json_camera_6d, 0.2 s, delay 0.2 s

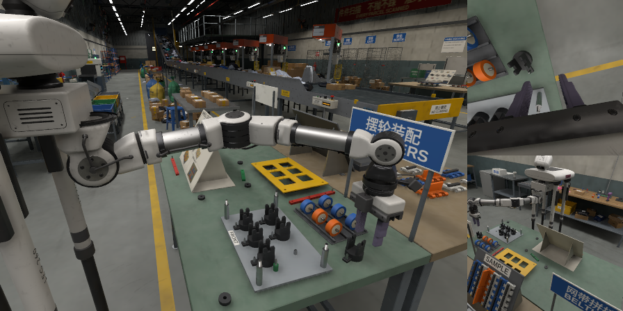R 333 194 635, 1 94 35, 30 33 -89, 47. Base. Camera 534, -1 -93 -36
{"arm": {"position": [0.333, 0.194, 0.635], "rotation": [0.955, -0.115, 0.275, 0.298, 0.334, -0.894], "gripper": 0.047}, "base": [0.000, 0.000, 0.000]}

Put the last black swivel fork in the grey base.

{"arm": {"position": [0.338, 0.186, 0.680], "rotation": [0.874, -0.181, 0.451, 0.486, 0.318, -0.814], "gripper": 0.052}, "base": [0.000, 0.000, 0.000]}
